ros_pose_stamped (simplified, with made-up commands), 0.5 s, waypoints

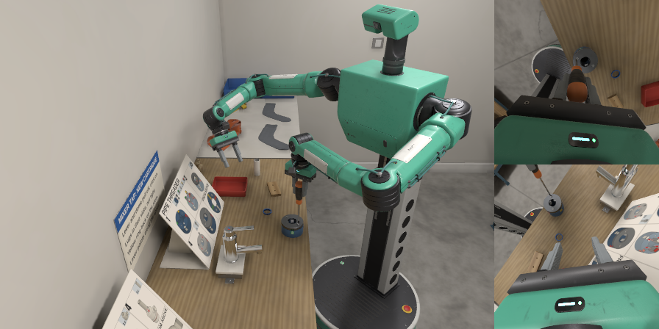R 523 -376 1123, 0 58 -82, 100 1 0, 60. L 411 -96 1068, 0 1 -100, 26 -96 -1, 29. Base. Camera 1274 736 1899, -51 -69 -51, -79 61 -4
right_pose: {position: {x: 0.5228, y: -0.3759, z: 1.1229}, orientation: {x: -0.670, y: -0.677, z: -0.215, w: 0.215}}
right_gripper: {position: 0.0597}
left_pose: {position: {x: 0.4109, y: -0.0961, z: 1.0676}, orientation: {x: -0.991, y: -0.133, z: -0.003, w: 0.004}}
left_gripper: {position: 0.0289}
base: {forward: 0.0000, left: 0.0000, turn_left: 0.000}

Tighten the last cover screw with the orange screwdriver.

right_pose: {position: {x: 0.5227, y: -0.3760, z: 1.1229}, orientation: {x: -0.670, y: -0.677, z: -0.215, w: 0.215}}
left_pose: {position: {x: 0.4092, y: -0.0960, z: 1.0599}, orientation: {x: -1.000, y: -0.028, z: -0.004, w: 0.004}}
left_gripper: {position: 0.0002}
base: {forward: 0.0001, left: 0.0000, turn_left: 0.000}
